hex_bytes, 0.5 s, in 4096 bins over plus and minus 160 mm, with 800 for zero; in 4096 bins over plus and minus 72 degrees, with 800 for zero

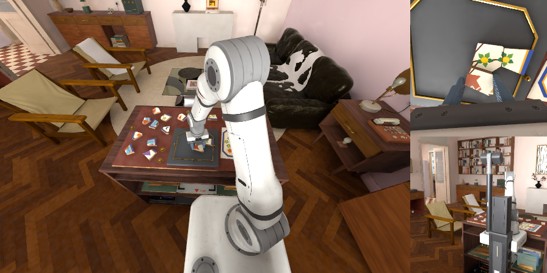R -40 654 445, -1 100 0, 98 0 21, 52. Base. Head 3 52. Camera 1530, 0 78 62, 100 0 0

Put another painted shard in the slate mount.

8118038688008008008F6800800800800800
